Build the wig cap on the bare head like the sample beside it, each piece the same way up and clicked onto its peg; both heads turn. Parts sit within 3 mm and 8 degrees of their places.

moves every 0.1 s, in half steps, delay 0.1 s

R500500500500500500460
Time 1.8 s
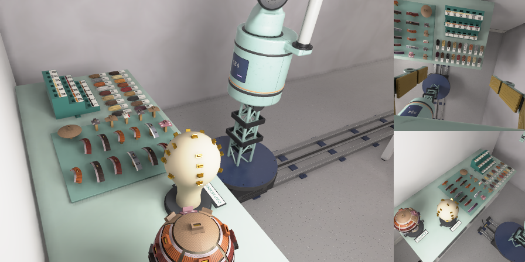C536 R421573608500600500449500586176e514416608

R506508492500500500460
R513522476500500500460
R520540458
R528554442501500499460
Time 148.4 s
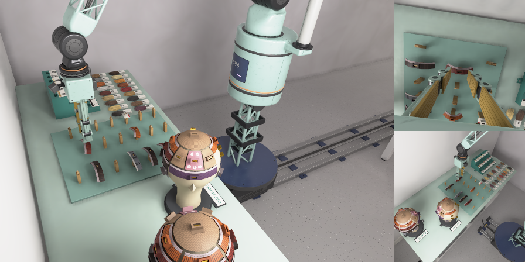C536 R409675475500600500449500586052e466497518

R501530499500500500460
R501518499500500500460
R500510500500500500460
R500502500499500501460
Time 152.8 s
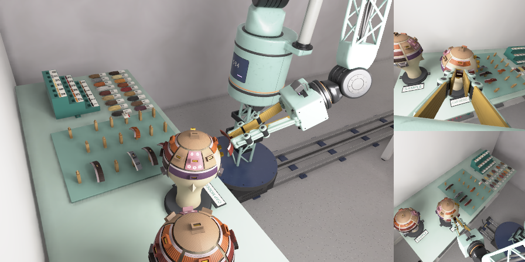C536 R540631424415551487484500599022e606476473

R479514495
hold
hold
hold
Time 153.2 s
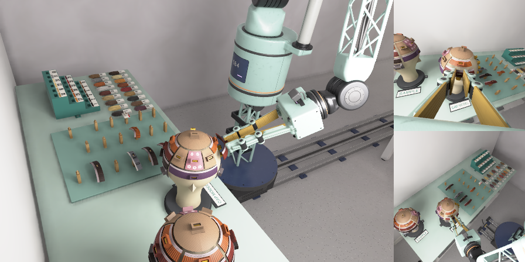C536 R538632423414549487485500599022e605478471

R492504497
R483508497
R480510497
R482510498
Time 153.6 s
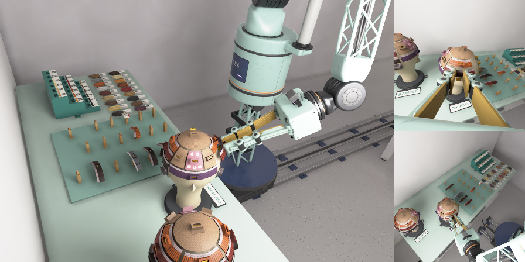C536 R535634423414549487485500599022e603480470

R483510497
R480512497
R480512497
R473518495
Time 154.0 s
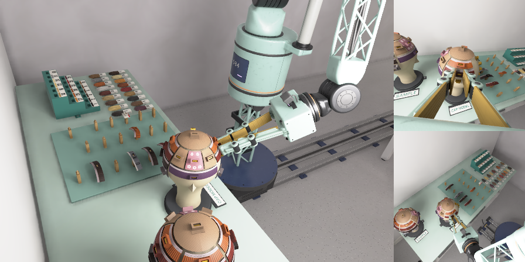C536 R533635422414549487485500599022e601481469

R473518495
hold
hold
R492508497
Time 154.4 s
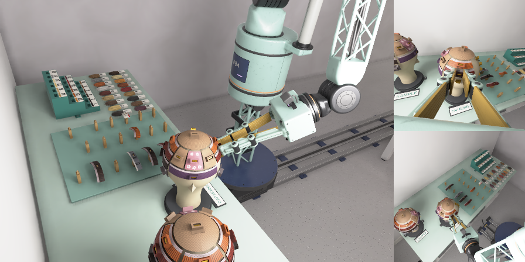C536 R533635422414549486485500599022e601481469

R504500499
R506498500
hold
hold
R497500500501500499516
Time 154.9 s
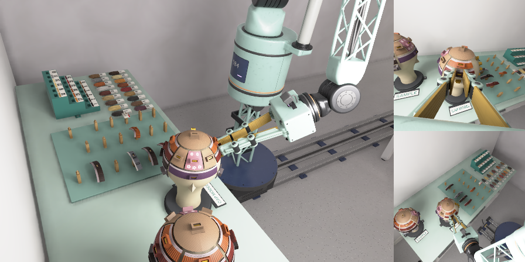C536 R533635422414549487485500599022e601481469

hold
hold
R500500500
hold
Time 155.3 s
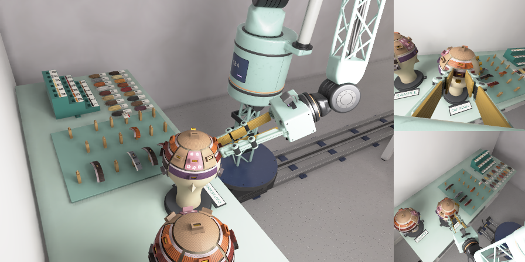C536 R533635422414550487485500599038e601480469

hold
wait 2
R511492503499498499500
R521486507497494494500
R514482514497488483500
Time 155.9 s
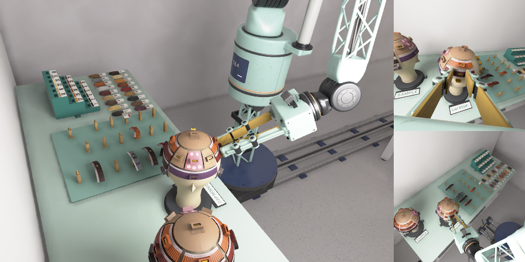C536 R535633423415551485483501598038e602478471

R500486523498484475514
R491482537499482467500
R492480549501482463500
R485478562502484462500
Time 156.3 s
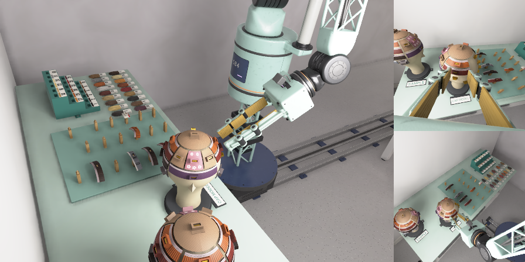C536 R535630430430566474471507595052e592460483

R476482570503486460500
R464490572506488463500
R451498573509490466500
R444510566510492468500
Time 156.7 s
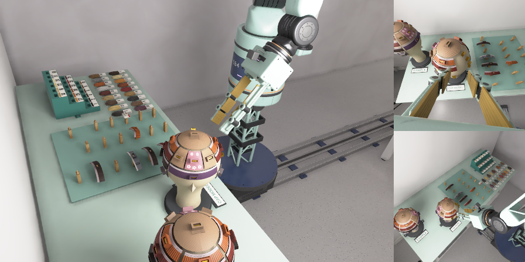C536 R528627445451582470464512592052e573444498

R436520560510494470500
R430528554510494473500
R426538547512494475500
R420544541512494475500
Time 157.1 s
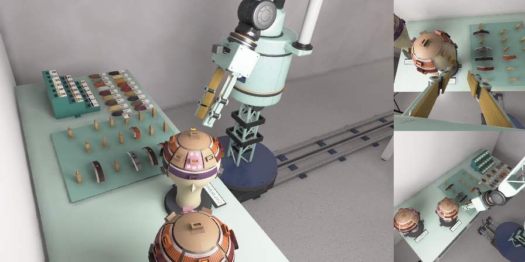C536 R514633456469591474461513591052e549441506

R416554531512492478500
R413560529510492479500
R421560522510492482500
R428556517510494485500
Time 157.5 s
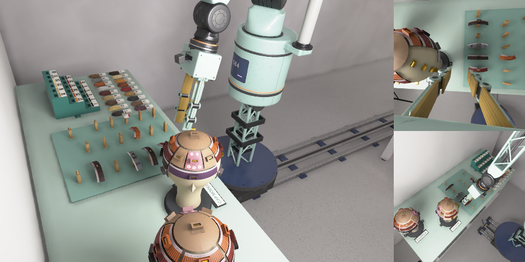C536 R496645462486597481458512590052e525450508

R438552513510494490500
R448546512509494494500
R455540511509496494500
R459538509509496494500
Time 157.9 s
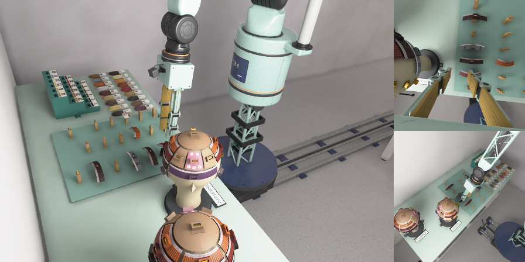C536 R484655464494599487455509589052e511459506

R450550512511494494500
R442564512514492495500
R446566511516492496500
R466558508511494497500
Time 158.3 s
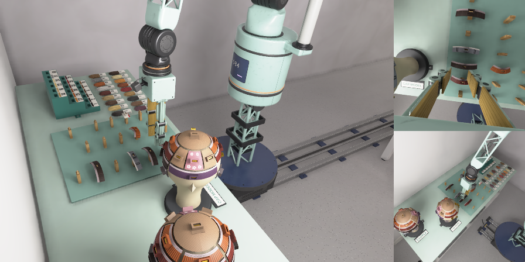C536 R473667467501600497450503587052e500473503

R486536503
R496516501501500504500
hold
hold
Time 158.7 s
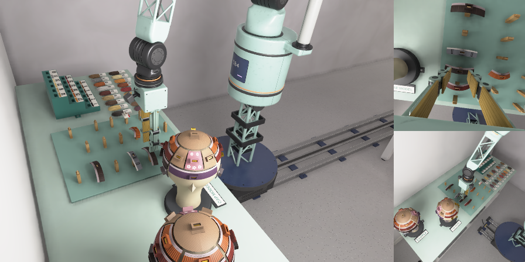C536 R471672467500600500449500586052e498478501

R500502500
R500516500
R500530500
R500536500
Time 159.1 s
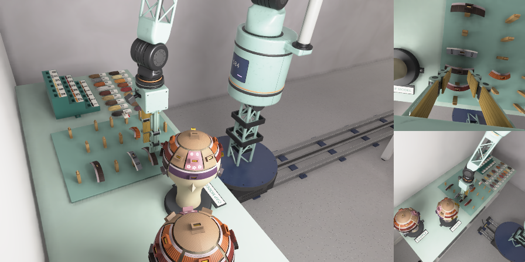C536 R471675468500600500449500586052e497480499

R500528500500500500460
R500516500500500500460
R500510500500500500460
R500504500499500501462
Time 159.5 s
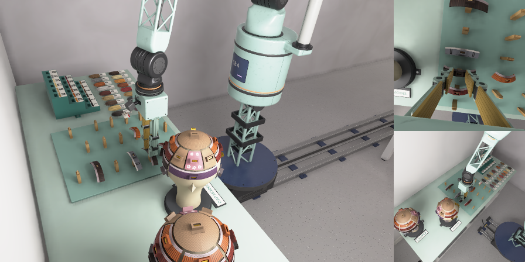C536 R471680468500600500449500586023e495484498

hold
hold
hold
hold
R500478500
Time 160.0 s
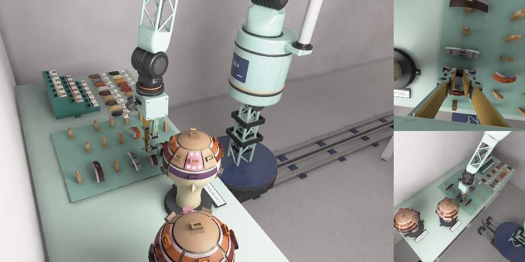C536 R471680468500600500449500586022e496484498

R504454499
R531438495491502503500
R558444488486502505500
R587456483483502511500
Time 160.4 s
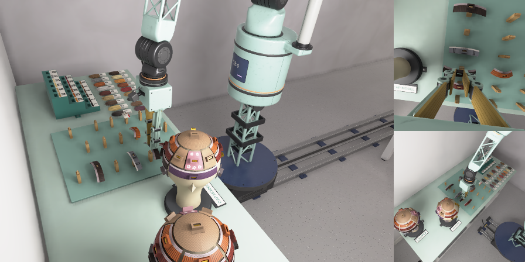C536 R477669466497600494450504587022e502472501

R599470482486502511500
R584482483490500510500
R558488488496500507500
R545488484497502506500
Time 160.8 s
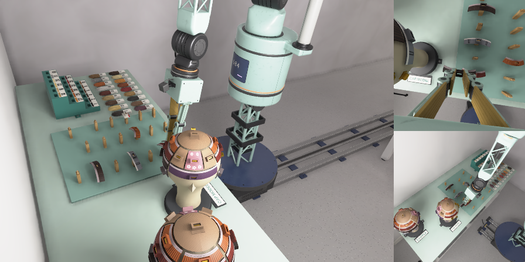C536 R494664464488598485450508586022e517465497

R545492486500500506500
R552492488497500508500
R575488480494502514500
R591486476493502518500
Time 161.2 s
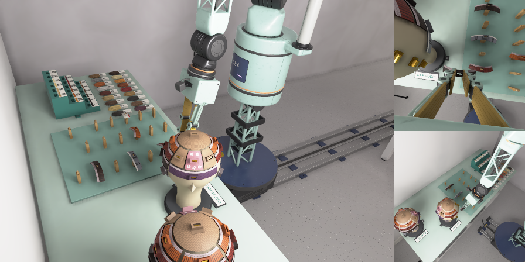C536 R506662460482597482451506587022e530464492

R591484473494502523500
R582486470494502523500
R577488467493502524500
R571488464491504525500
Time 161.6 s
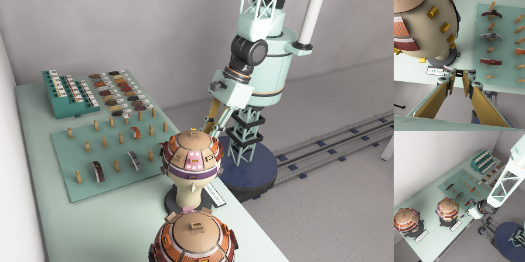C536 R525659454466591478451503587022e556464482

R566486461490504527500
R561484457490506530500
R556482451488508534500
R549478450487510538500
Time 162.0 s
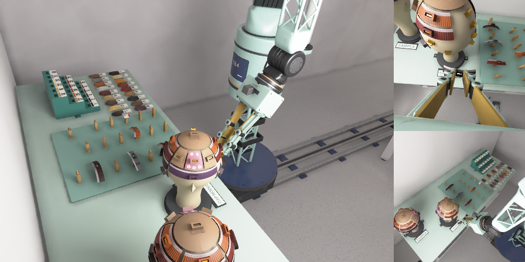C536 R538655445447580473455500589022e583469475

R542476451487510538500
R535474455484510538500
R526474458484512538500
R518472461485514539500
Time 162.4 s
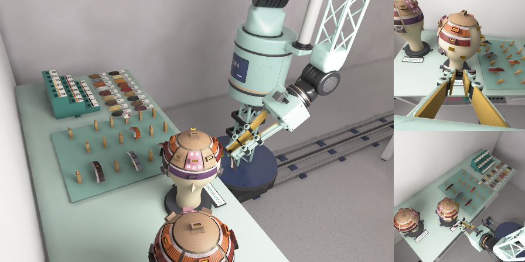C536 R545650436426562472463498593022e606480470

R512474463487514538500
R505476465487516538500
R499478465487516538500
R495480466488516537500
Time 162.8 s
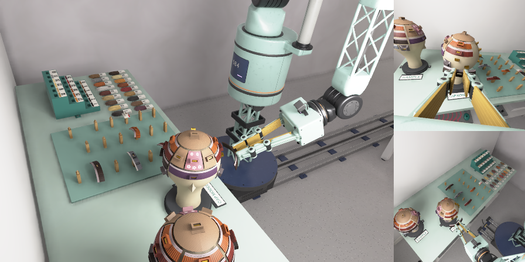C536 R547644428410539478476498597022e619495465

R489484472490516535500
R478494477493512527500
R466504485494506517500
R469504494497500508500
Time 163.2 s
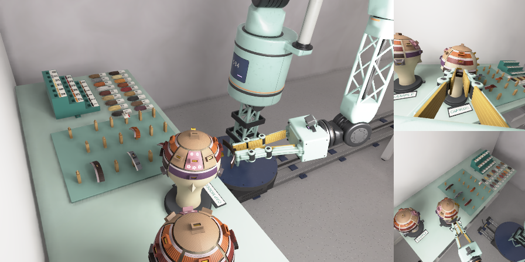C536 R544642424403521487487499599022e620509459

hold
hold
R499502499
hold
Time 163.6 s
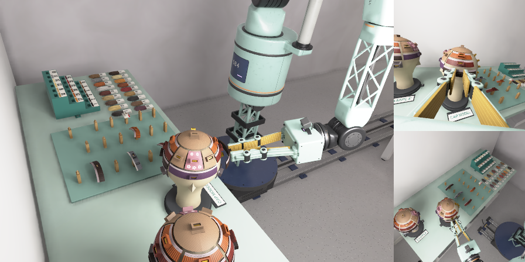C536 R542642424403519485485500599022e619510458

hold
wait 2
R497500500
hold
hold
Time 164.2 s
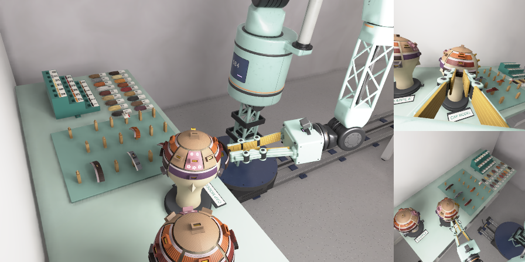C536 R541642424403519486485500599022e618510458

hold
R493502498
R486504497
R480506497
R482504498
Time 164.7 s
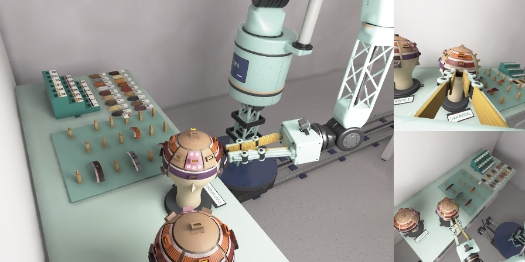C536 R539643423403519486486500599022e616511458

R480504497
R477504497
R475506497
R470508495
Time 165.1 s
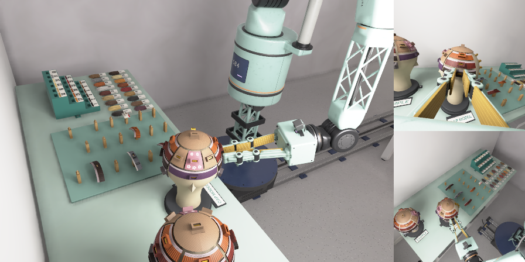C536 R536643423403520486485500599022e614511457

R470508495
hold
R472508497
hold
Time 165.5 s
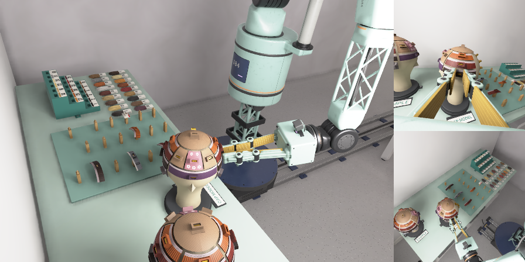C536 R536643422403519485485500599022e614511457

R473508498
R487504498
R503500500
R503500500
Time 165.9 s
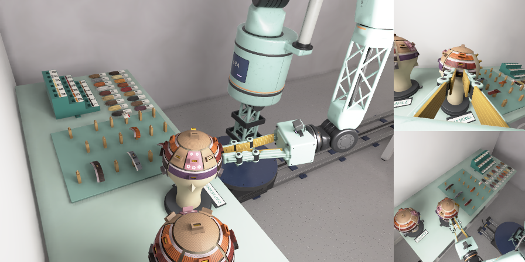C536 R536643422403519486485500599022e614511457

hold
R499500501
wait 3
R500500500500500500516
R500500500
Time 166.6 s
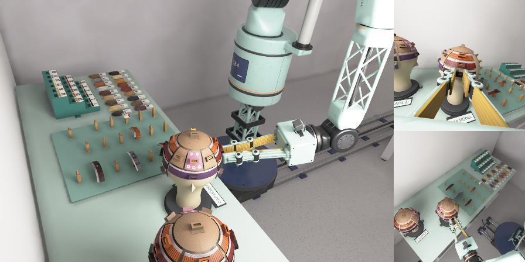C536 R536643422403519486485500599022e614511457

R500500500
hold
hold
hold
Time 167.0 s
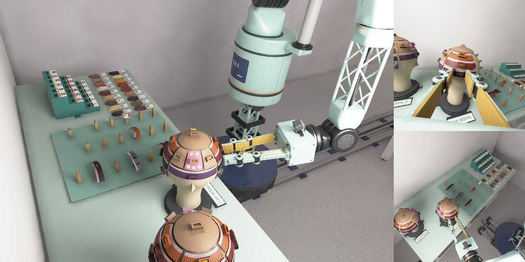C536 R536643422403519485485500599038e614511457

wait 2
R513498502500500497500
R525498506500498492500
R524500510503492480500
R511506511506488472514
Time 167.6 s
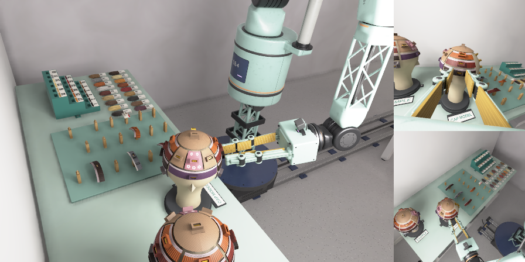C536 R540643423404523484484500599038e616506459

R503510517508488465500
R505512520509488461500
R504512524509488461500
R504512527509490461500
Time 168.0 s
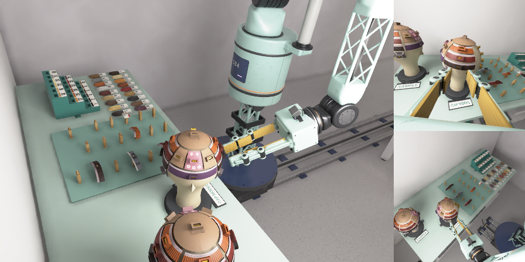C536 R541646427414546477474500596052e609488466

R501514530510490459500
R500512534512490458500
R497512537512492458500
R495514538512492458500
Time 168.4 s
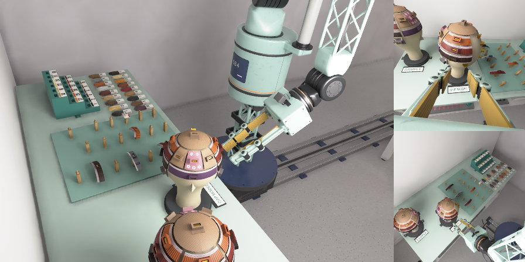C536 R541649434432568474466502594052e595472474

R487512541512492458500
R478508544512492458500
R468506548513492459500
R458504552512492461500
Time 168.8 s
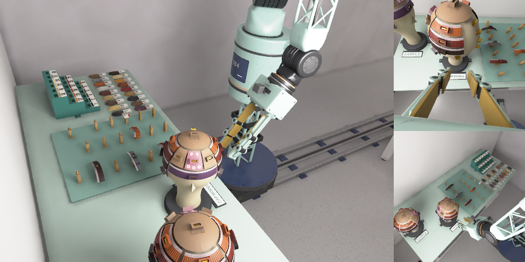C536 R538651443455586477461504592052e575460482

R450504554512494461500
R444504554510494462500
R436504551510494465500
R427504549509494469500
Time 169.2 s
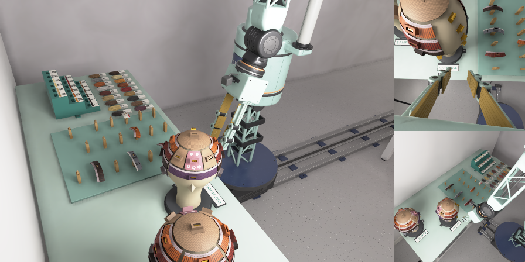C536 R528652454479596482458507590052e549454493

R423504541509494472500
R419510534507496476500
R416512529507496479500
R411516520507496479500
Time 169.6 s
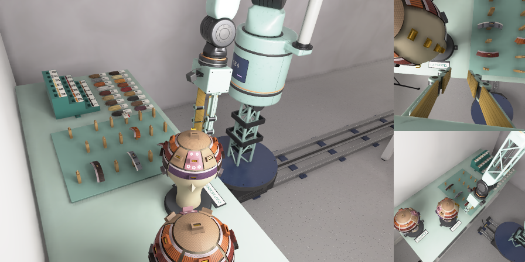C536 R512653462499599488456511589052e525456501

R399518511509496480500
R391522503509494483500
R390524496510494485500
R391528491510496487500
